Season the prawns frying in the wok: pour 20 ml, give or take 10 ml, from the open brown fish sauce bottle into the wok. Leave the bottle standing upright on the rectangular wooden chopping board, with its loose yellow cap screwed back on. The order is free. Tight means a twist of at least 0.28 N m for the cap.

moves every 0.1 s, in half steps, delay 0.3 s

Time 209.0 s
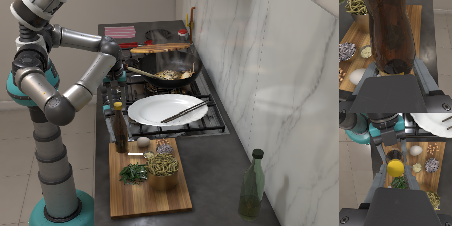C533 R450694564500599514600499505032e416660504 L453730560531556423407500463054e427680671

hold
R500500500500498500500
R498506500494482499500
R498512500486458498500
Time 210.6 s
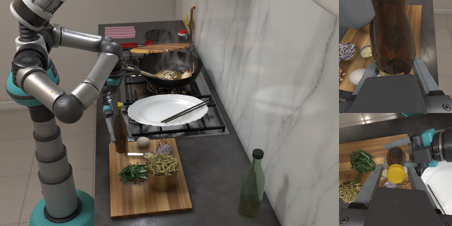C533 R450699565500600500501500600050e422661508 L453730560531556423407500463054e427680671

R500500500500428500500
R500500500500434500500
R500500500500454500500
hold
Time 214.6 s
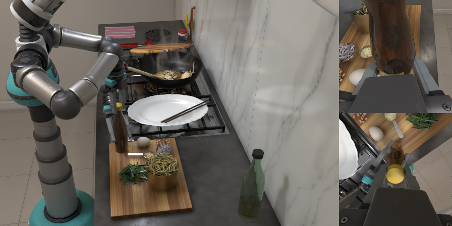C533 R450699565500600500434500425033e421656507 L453730560530556423407500464054e427680671

L502500502
R500502500
hold
hold
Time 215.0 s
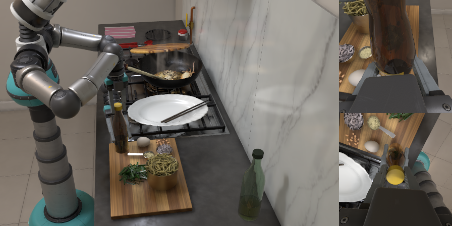C533 R450699564500600500408500460033e420655507 L453730560529556422406500465054e427679671

hold
hold
hold
hold
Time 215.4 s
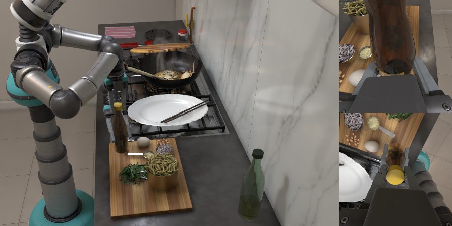C533 R450699564500600500408500461032e420655507 L453730560529556422406500465054e427679671

hold
hold
hold
hold
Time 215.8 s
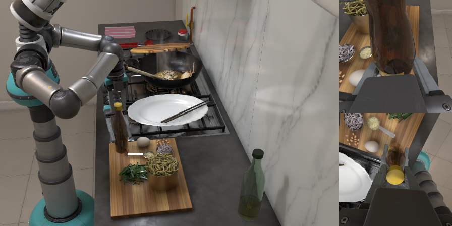C533 R450699564500600500408500461032e420655507 L453730560529556422406500465054e427679671

hold
hold
hold
hold
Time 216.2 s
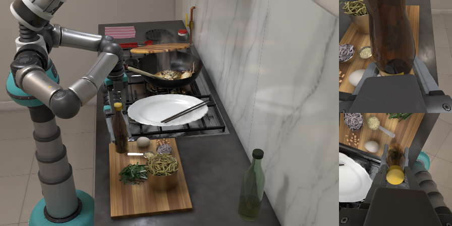C533 R450699564500600500408500461032e420655507 L453730560529556422406500465054e427679671

hold
hold
hold
hold
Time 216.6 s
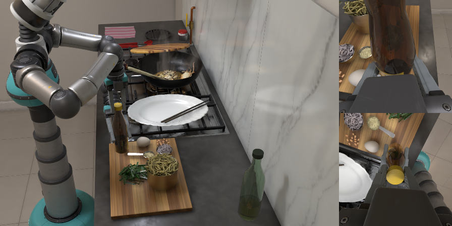C533 R450699564500600500408500461032e420655507 L453730560529556422406500465054e427679671

hold
hold
hold
hold
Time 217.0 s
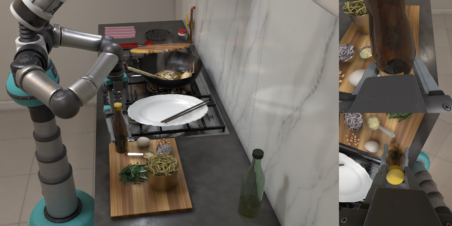C533 R450699564500600500408500461032e420655507 L453730560529556422406500465054e427679671

hold
hold
hold
hold
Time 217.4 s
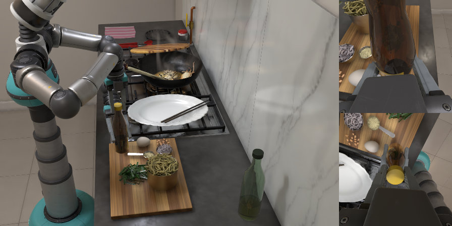C533 R450699564500600500408500461032e420655507 L453730560529556422406500465054e427679671

hold
hold
R500502500500504500530 L502500500502494500526
hold
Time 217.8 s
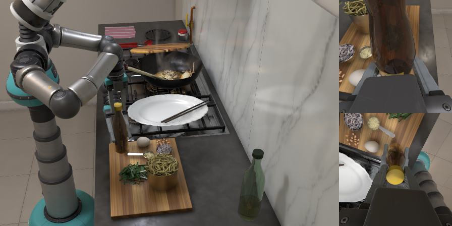C533 R450699564500600500408500461032e420655507 L453730560529556422406500465054e427679671

hold
hold
hold
hold
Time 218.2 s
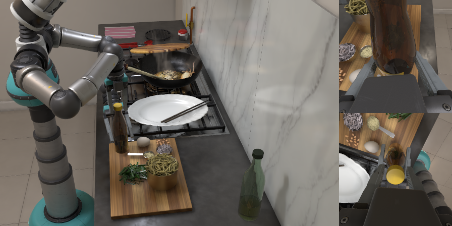C533 R450700564500600500408500462048e420655507 L453730560530556423407500463073e427680671

L500500502
R500492500 L497496508
R500482500 L492494517
R500466502 L488488532
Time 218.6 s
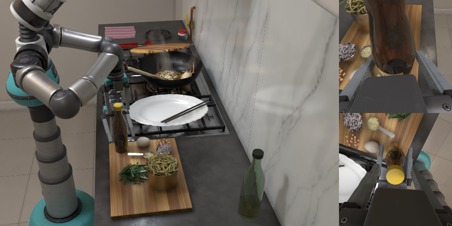C533 R450700564500600500407500462062e420655507 L453730560531556423407500463080e427680671

R500454500 L484482546
R500440500e505470507 L478478559
R500432500e506458511 L474476564
R500436500e501454510 L476478562
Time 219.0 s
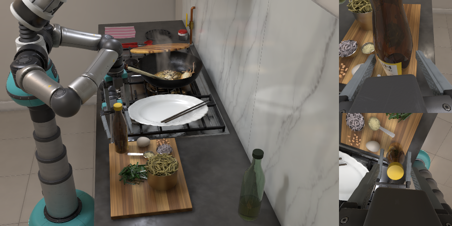C533 R450694564500600500407500462062e421654507 L451728565531556423407500463080e426679675

R500446500e499460508 L479482553
R500460500e499470506 L483486541
R500474500e499478504 L489490526
R502488498 L496496513
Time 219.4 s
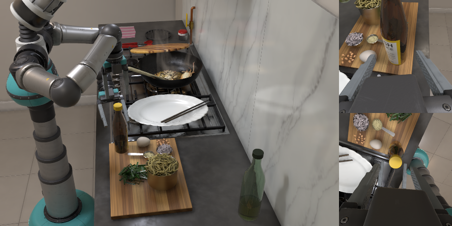C533 R450681564500600500407500462062e421646509 L446723578531556423407500462080e421675688

R502496500500502500500
R500500500 L500500500
hold
hold
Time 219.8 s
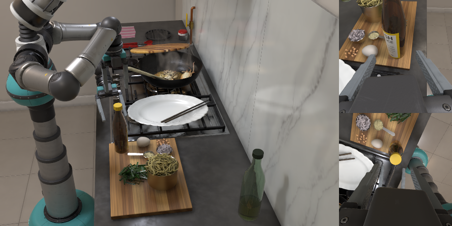C533 R450676564500600500407500462062e421641510 L444722583531556423407500463080e417672694

hold
hold
hold
hold
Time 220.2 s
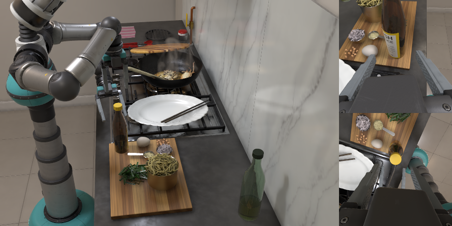C533 R450676564500600500407500463062e421641510 L444722583531556423407500463080e417672695

hold
hold
hold
hold
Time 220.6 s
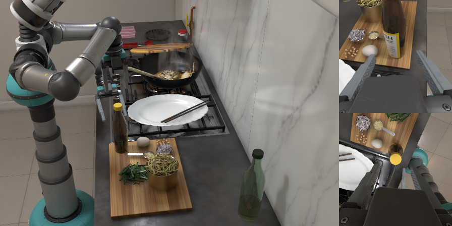C533 R450676564500600500407500463062e421641510 L444722583531556423407500463080e417672695

hold
hold
hold
hold
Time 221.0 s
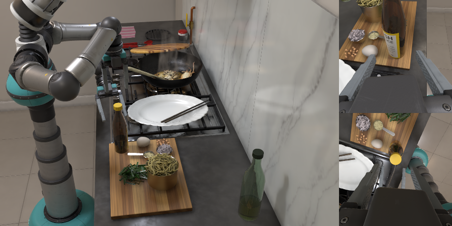C533 R450676564500600500407500463062e421641510 L444722583531556423407500463080e417672695

hold
hold
hold
hold
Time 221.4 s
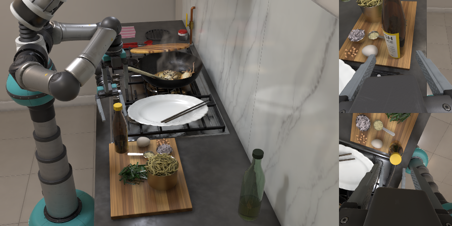C533 R450676564500600500407500463062e421641510 L444722583531556423407500463080e417672695

done
